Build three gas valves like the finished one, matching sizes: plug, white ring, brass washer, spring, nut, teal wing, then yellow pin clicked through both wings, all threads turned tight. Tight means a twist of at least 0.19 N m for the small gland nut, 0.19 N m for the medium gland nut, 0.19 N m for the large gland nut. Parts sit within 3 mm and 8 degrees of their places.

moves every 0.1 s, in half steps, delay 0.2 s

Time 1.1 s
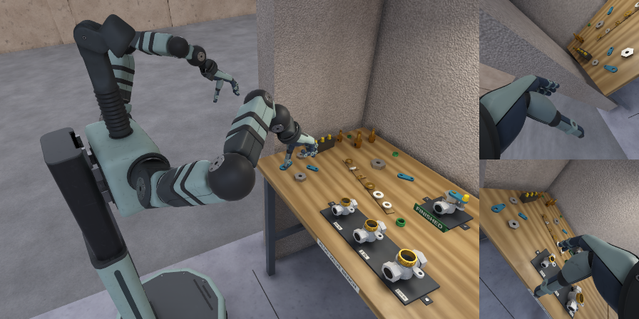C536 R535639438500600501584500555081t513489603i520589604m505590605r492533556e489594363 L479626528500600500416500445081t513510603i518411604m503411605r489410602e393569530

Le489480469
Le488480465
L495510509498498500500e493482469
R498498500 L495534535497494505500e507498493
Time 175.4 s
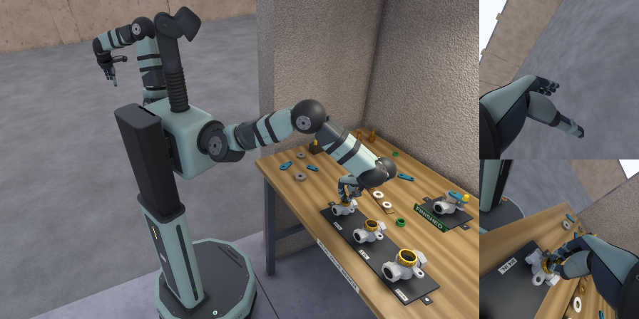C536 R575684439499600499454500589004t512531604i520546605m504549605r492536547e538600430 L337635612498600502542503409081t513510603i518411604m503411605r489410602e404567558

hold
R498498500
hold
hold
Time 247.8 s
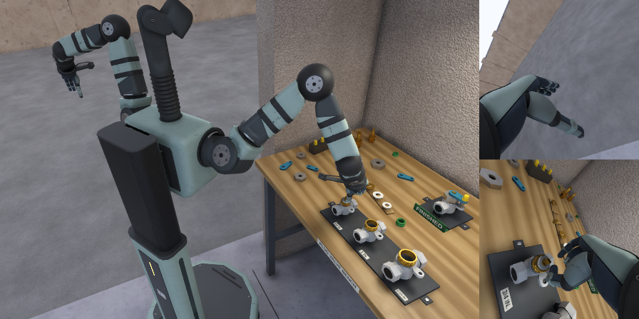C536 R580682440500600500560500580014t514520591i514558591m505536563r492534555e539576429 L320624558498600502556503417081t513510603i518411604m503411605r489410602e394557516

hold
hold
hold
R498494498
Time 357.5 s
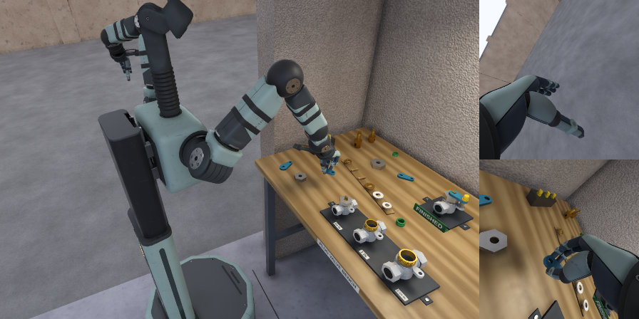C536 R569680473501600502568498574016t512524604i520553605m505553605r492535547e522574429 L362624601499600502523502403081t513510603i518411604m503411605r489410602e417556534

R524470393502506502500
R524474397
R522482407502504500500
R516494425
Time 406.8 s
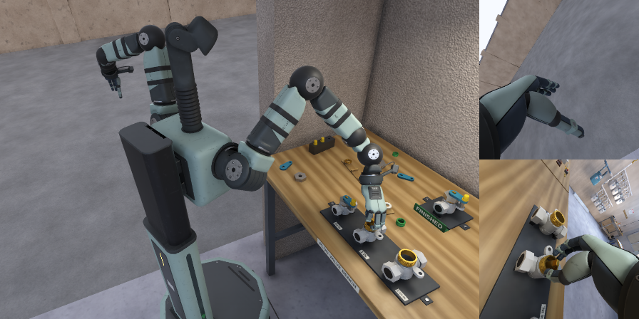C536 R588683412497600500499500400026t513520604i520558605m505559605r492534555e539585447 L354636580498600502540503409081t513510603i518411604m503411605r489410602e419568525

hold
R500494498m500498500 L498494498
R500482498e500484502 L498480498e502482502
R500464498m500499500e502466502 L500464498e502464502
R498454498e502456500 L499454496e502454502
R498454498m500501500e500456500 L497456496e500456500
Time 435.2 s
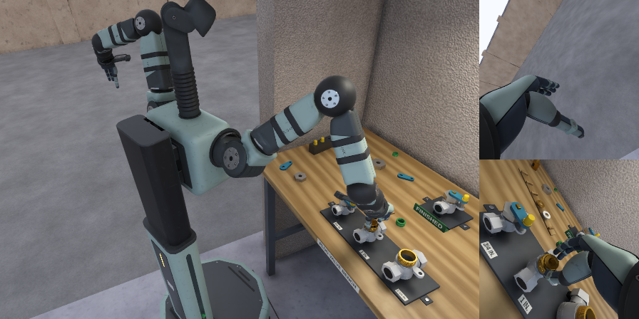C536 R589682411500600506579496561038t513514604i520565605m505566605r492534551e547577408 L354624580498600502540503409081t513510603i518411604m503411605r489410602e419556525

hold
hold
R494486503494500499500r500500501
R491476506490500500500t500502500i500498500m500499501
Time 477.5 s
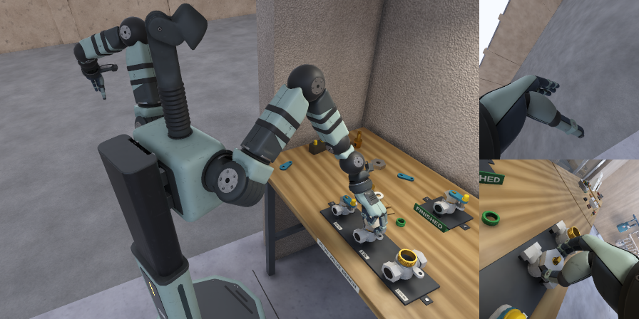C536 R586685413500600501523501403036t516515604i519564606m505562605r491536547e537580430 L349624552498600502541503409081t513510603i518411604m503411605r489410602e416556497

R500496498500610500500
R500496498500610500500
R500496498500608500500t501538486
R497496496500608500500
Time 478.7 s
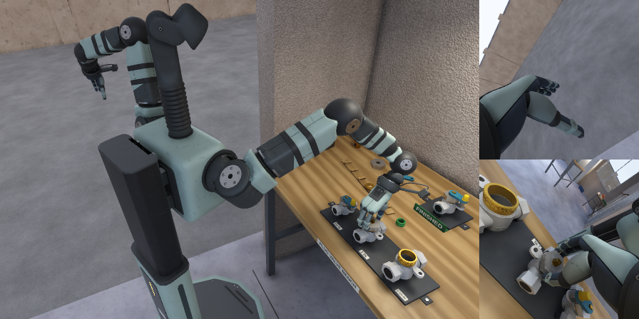C536 R587685412500600500413500450042t513510605i519565606m505564606r491536547e555594415 L349624552498600502541503409081t513510603i518411604m503411605r489410602e415556497

Rt501497499i500505500m500505500r500500501
Rt501494499i500508500m500509499r500499504
Rt500491499i501510499m500511499
Rt499491500i501511500m500511500r500499504
Rt499495500r500499504
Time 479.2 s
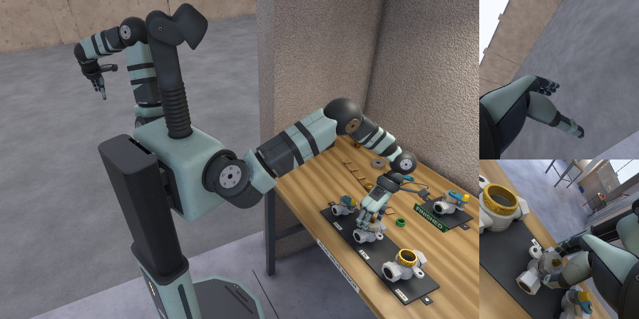C536 R587685412500600500413500450058t514504604i520574605m505574605r491535551e555594415 L349624552498600502541503409081t513510603i518411604m503411605r489410602e416556497

Ri500503500m500503500r500499504
Ri500499500r500499503
hold
R498500498500470500500i500499500
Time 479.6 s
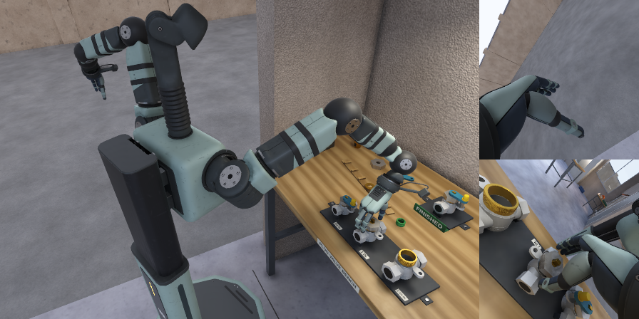C536 R587685412500600500413500450066t513500604i520579605m505578605r491534555e555594415 L349624552498600502541503409081t513510603i518411604m503411605r489410602e416556497

R500498498500426500500
R498496498500396498500t500500501
R498496498500388498500
R498496498498386500500
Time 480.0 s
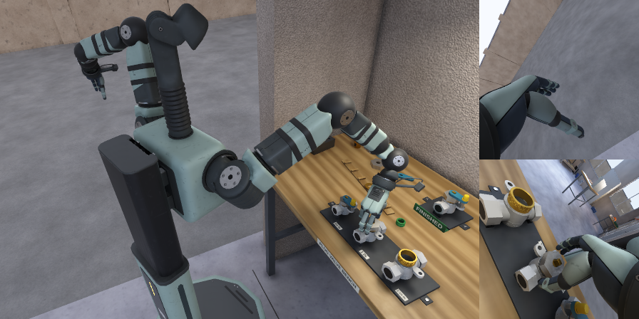C536 R587685412500600500453501412066t513500604i520578605m505578605r491534555e549589423 L349624552498600502541503409081t513510603i518411604m503411605r489410602e416556497

R499498496498386500500
R501500496500386500500e446460527
R501500496500388500500
R500500498500388500500
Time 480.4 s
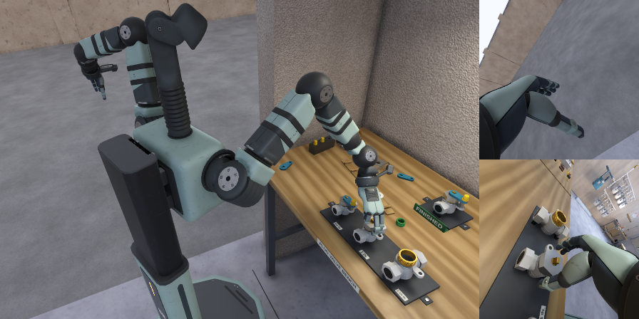C536 R587685412500600500525500403065t513500605i520578605m505578605r491534555e537580431 L349624552498600502541503409081t513510603i518411604m503411605r489410602e416556497

R500500498500386500500
R502500498500390498500
R502502498500396500500e513478441
R500504498500400500500e516488449
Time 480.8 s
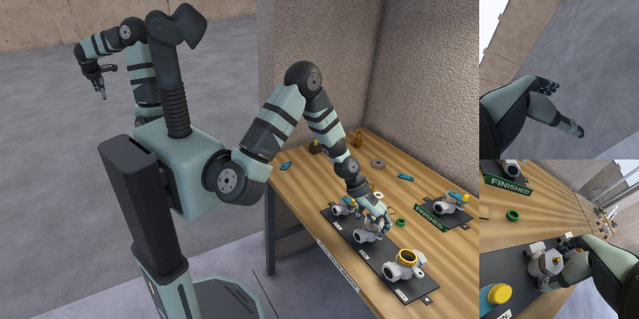C536 R586685412500600500592500460065t513500605i520578605m505578605r491534555e533574426 L349625552498600502541502409081t513510603i518411604m503411605r489410602e416556497

R500502498500408500500e523494440
R500500500500412500500
R500500500500412500500
R500502498500410500500
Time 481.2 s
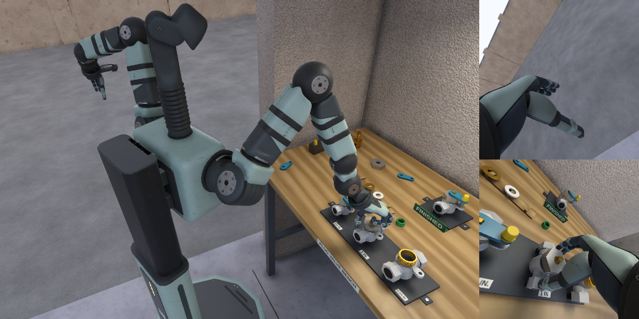C536 R587685412500600500598500518065t513500605i520578605m505578605r491534555e538571411 L349624552498600502541502409081t513510603i518411604m503411605r489410602e416556497

R500502500500406500500
R500500502500398500500
R498498502500388500500
R498500500500384500500
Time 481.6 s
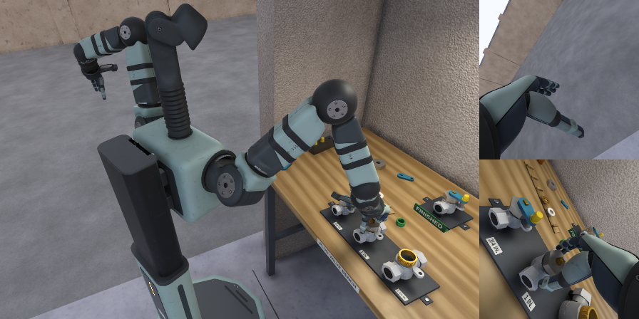C536 R587685412500600500557500582065t513500605i520578605m505578605r491534555e544575391 L349624551498600502541503409081t513510603i518411604m503411605r489410602e416556497

R500500498500386500500
R500498498500386500500
R498498498500386500500
R496498499500386500500
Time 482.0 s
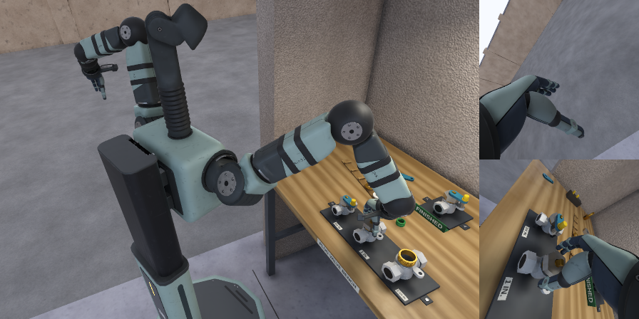C536 R587685412501600500487500599065t513500605i520578605m505578605r491534555e552585388 L350624552498600502541503409081t513510603i518411604m503411605r489410602e416556497

R498498500500386500500
R498498500498388500500
R498498498498388500500
R498496498498388500500
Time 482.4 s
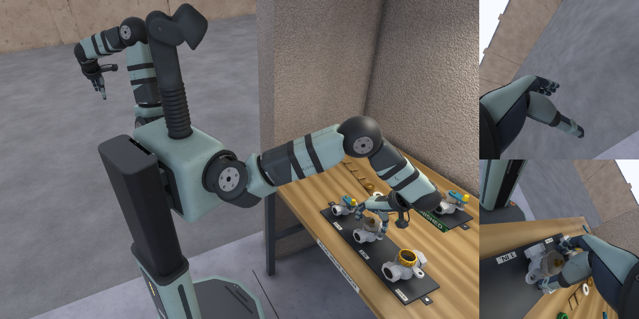C536 R587685412501600500412500547065t513500605i520578605m505578605r491534555e559596394 L350624551498600502541503409081t513510603i518411604m503411605r489410602e416556497

R498496498498398500500e501518573
R498496500498438500500
hold
R497498496500498500500
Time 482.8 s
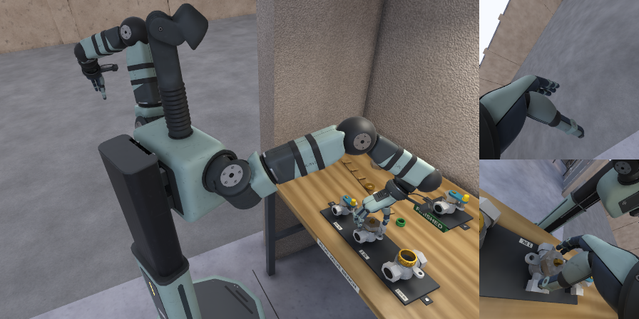C536 R587685413500600500401500489065t513500605i520578605m505578605r491534555e560601406 L349624552498600502541502409081t513510603i518411604m503411605r489410602e416556497

R497500496
R498500498500490500500i500499500m500498500
R498500500500450500500t500503500i500496500m500495500e484496563
R500498500500420498500i500496500
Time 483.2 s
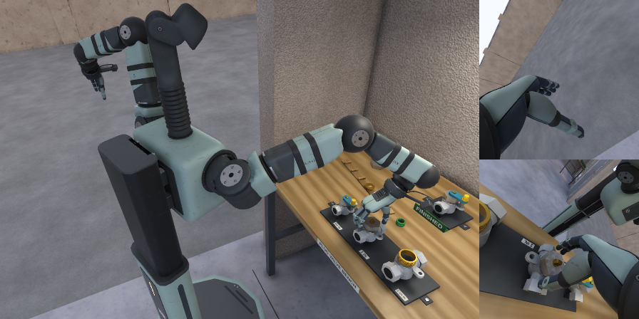C536 R587685412500600500401500486065t513500605i520578605m505578605r491534555e560601408 L349624551498600502541503409081t513510603i518411604m503411605r489410602e415556497

R498494502500442498500i500496500m500495500
R498496500500478500500t500503500i500496500
hold
R499500494t500503500
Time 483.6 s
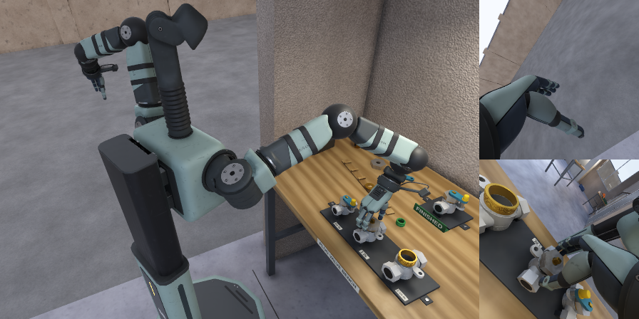C536 R587684413500600500413500450057t513503605i520573605m505572605r491534555e555602423 L349625552498600502541502409081t513510603i518411604m503411605r489410602e416556497

Rt500503500
R498500500t500504500i500497500m500497500
R500500498t500499500i500499500m500498500
R499500494500498500500t500502500i500496500m500495500
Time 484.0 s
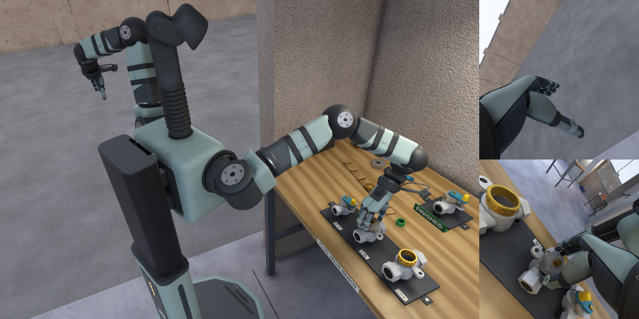C536 R587685412500600500413500450052t513507605i520571605m505571605r491534555e555602423 L349624551498600502541503409081t513510603i518411604m503411605r489410602e416556497

R499500494t500503500i500495500m500495500
Rt500503500
Rt500503500i500495500m500495500
Rt500504500i500495500m501495500
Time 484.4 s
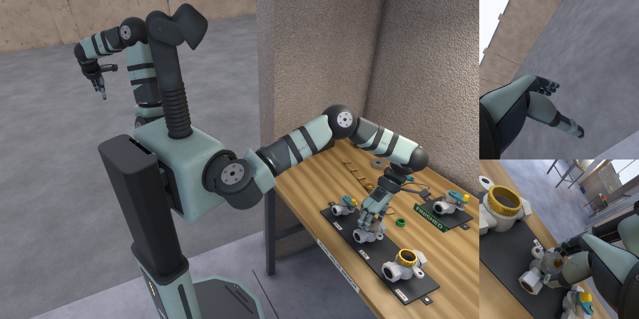C536 R587685412500600500414500449044t513509605i520565606m505566605r491534555e555602423 L349624552498600502541503409081t513510603i518411604m503411605r489410602e416556497

Ri500495500m501500500
R500500498500510498500t500504500i500500499
R498502498500548500500t501515498i499492499m500492498r500500499e519482428
R498502498502586500500t502531492i498484496m499483495r500500498
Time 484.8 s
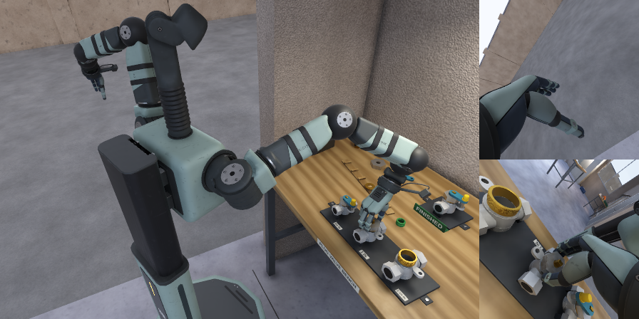C536 R587685412501600500411501455040t513512605i520564605m506566605r491534555e556602422 L349624552498600502541502409081t513510603i518411604m503411605r489410602e416556497

R497502496502606502500t504536487i498479495m499479493
R498502498502608502500t503529491i498484496m499484495r500500498
R496502501500610500500t504533489i498481495m499480494r500500498
R498502500500610500500t505537486i497479494m499478492r500500498
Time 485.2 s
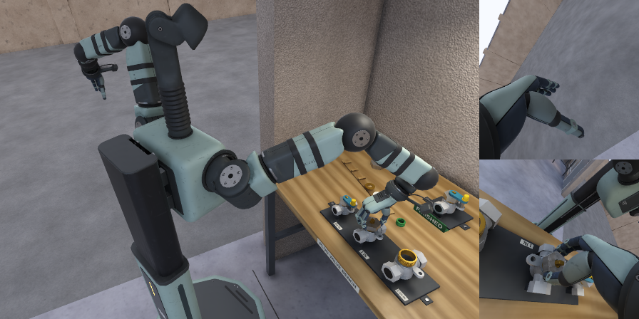C536 R587685412500600500404500529036t512514604i520562605m505564605r491534553e559598398 L349624551498600502541503409081t513510603i518411604m503411605r489410602e415556497

R498502498500608500500t506541483i497477493m499477491r500500498
R498502498500608500500t506543481i497477492m500477490r500500498
R498504498500606500500r500500498
R497504496500608500500r500501498
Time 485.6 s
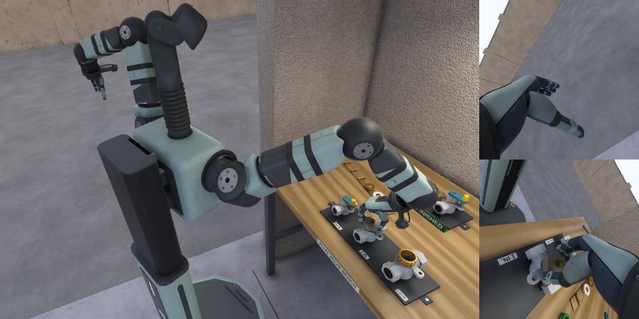C536 R587685412500600500454500589035t513514605i520561605m505563605r491534550e555590384 L349624552498600502541503409081t513510603i518411604m503411605r489410602e416556497

R497504496500610500500
R497504494498608500500e460458480
R497504494498606500500r500501498
R497504492498608498500e476460538
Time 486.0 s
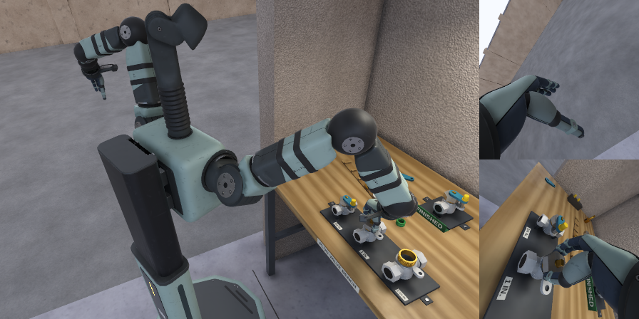C536 R587684412500600501532499595035t511514604i521561605m506563605r491535549e546581378 L349624552498600502541503409081t513510603i518411604m503411605r489410602e416556497

R497502492498610498500e482462568
R496502490498608500500
R496500490498598500500
R496500488498588500500t508541482i496476492m498475490
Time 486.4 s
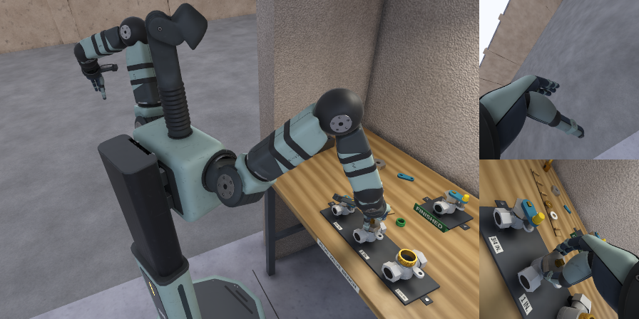C536 R587685413500600501585499552035t512515604i521562605m507564605r491536547e542573388 L349624552498600502541503409081t513510603i518411604m503411605r489410602e416556497

R496498488498584498500
R496498490498586498500
R497496492498586500500
R497496492498594500500
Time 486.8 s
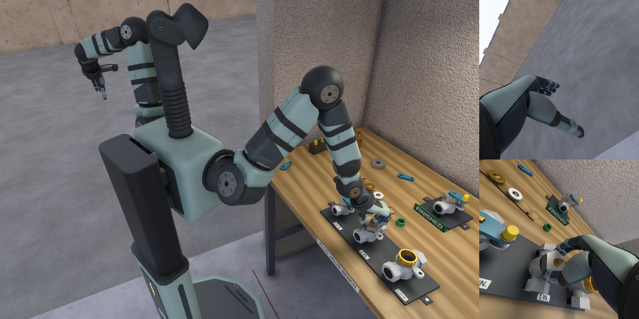C536 R587685412500600501600500492035t517515604i521562605m507563605r491536547e537571413 L350624552498600502541503409081t513510603i518411604m503411605r489410602e416556497

R497494492498604500500
R497494494498610498500t500542482i496475492
R497494494500612498500
R497494494500612500500
